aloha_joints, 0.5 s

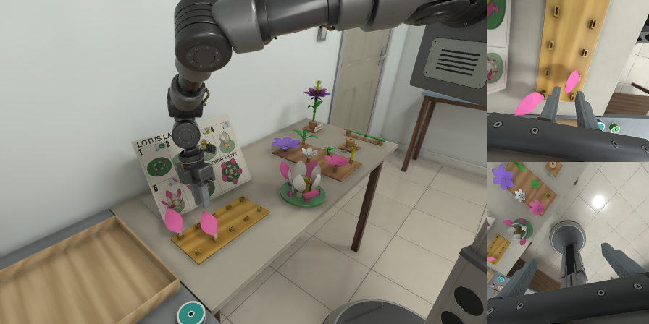R joints 138 28 -94 134 -71 43 -147, 342 -157 613, 0 0 -100, -20 -98 0, 110. L joints 68 67 -116 73 -52 11 -147, 336 605 126, -18 -9 -98, -89 -42 20, 26. Torso joints 928. Base. Camera -318 726 623, 82 -31 -49, -35 -94 0
[1.179, 1.174, -2.031, 1.267, -0.904, 0.198, -2.557, 0.24, 2.408, 0.483, -1.636, 2.330, -1.242, 0.754, -2.560, 1.00, 0.928, 0.000, 0.000, 0.000]

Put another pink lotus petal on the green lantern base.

[1.125, 1.139, -2.031, 1.227, -0.862, 0.204, -2.541, 0.24, 2.408, 0.483, -1.636, 2.330, -1.242, 0.754, -2.560, 1.00, 0.928, 0.000, 0.000, 0.000]
